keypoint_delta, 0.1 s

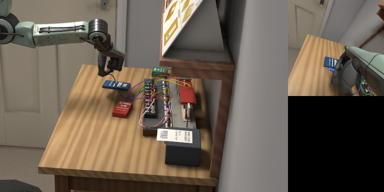R -110 785 1793, -10 99 4, 54 2 84, 0, tips 23 42 129, 25 65 131, 8 53 77, -13 51 68. Camera 866, 2 44 90, 100 -5 0

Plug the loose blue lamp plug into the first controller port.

R519474513537500473543500468t501508497i501492496m500501499r500501499
